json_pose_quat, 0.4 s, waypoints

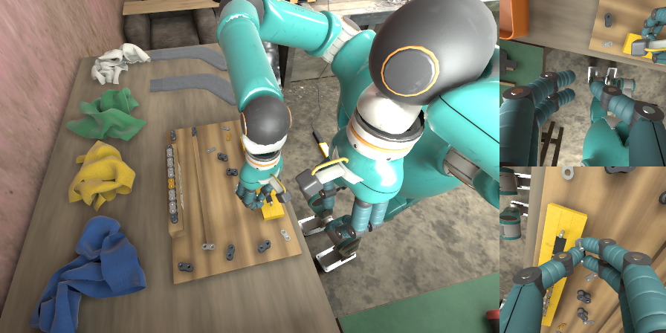R 471 75 64, -1 -4 -100, 98 21 -1, 0, tips 0 -8 145, 12 7 147, -12 7 146. L 420 221 224, 0 0 -100, 0 -100 0, 16, tips 0 17 145, 12 -16 147, -12 -16 147. Base. Camera 601 334 550, -23 -57 -79, -93 38 1
{"right": {"position": [0.471, 0.075, 0.064], "rotation": [0.010, 0.628, 0.778, -0.018], "gripper": 0.000, "thumb": [0.000, -0.008, 0.145], "index": [0.012, 0.007, 0.147], "middle": [-0.012, 0.007, 0.146]}, "left": {"position": [0.420, 0.221, 0.224], "rotation": [0.002, -1.000, 0.000, 0.001], "gripper": 0.016, "thumb": [0.000, 0.017, 0.145], "index": [0.012, -0.016, 0.147], "middle": [-0.012, -0.016, 0.147]}, "base": [0.000, 0.000, 0.000]}

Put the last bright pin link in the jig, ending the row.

{"right": {"position": [0.442, 0.063, 0.058], "rotation": [0.001, 0.724, 0.687, -0.062], "thumb": [0.000, -0.003, 0.143], "index": [0.012, 0.004, 0.145], "middle": [-0.012, 0.004, 0.145]}, "left": {"position": [0.420, 0.221, 0.225], "rotation": [-0.001, -1.000, -0.001, -0.001], "thumb": [0.000, 0.018, 0.145], "index": [0.012, -0.016, 0.146], "middle": [-0.012, -0.016, 0.146]}, "base": [-0.001, 0.000, 0.000]}
